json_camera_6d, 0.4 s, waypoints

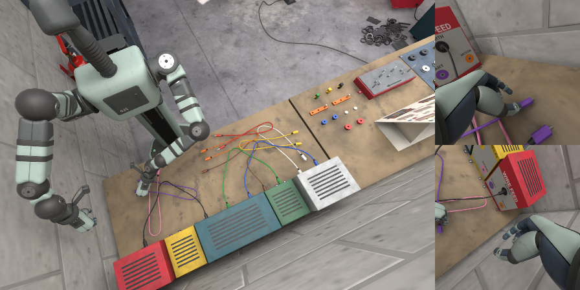R -473 266 771, -27 5 96, 48 87 9, 12, tips 12 22 104, 13 56 105, 5 37 63, -8 34 56. L -410 238 1061, -48 30 83, 9 -92 38, 12, tips 13 -22 105, 13 -57 105, 6 -36 62, -8 -34 55. Base. Camera 1092, -8 -35 -93
{"right": {"position": [-0.473, 0.266, 0.771], "rotation": [0.836, -0.482, 0.264, 0.476, 0.875, 0.089], "gripper": 0.012, "thumb": [0.012, 0.022, 0.104], "index": [0.013, 0.056, 0.105], "middle": [0.005, 0.037, 0.063], "ring": [-0.008, 0.034, 0.056]}, "left": {"position": [-0.410, 0.238, 1.061], "rotation": [-0.873, -0.259, -0.413, 0.091, -0.919, 0.385], "gripper": 0.012, "thumb": [0.013, -0.022, 0.105], "index": [0.013, -0.057, 0.105], "middle": [0.006, -0.036, 0.062], "ring": [-0.008, -0.034, 0.055]}, "base": [0.000, 0.000, 0.000]}

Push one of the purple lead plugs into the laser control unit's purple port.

{"right": {"position": [-0.473, 0.266, 0.771], "rotation": [0.835, -0.481, 0.266, 0.475, 0.875, 0.089], "gripper": 0.013, "thumb": [0.012, 0.022, 0.104], "index": [0.012, 0.057, 0.105], "middle": [0.005, 0.037, 0.063], "ring": [-0.008, 0.034, 0.056]}, "left": {"position": [-0.418, 0.246, 1.087], "rotation": [-0.874, -0.250, -0.417, 0.079, -0.919, 0.386], "gripper": 0.013, "thumb": [0.013, -0.021, 0.104], "index": [0.013, -0.058, 0.105], "middle": [0.005, -0.036, 0.062], "ring": [-0.008, -0.033, 0.056]}, "base": [0.000, 0.000, -0.001]}
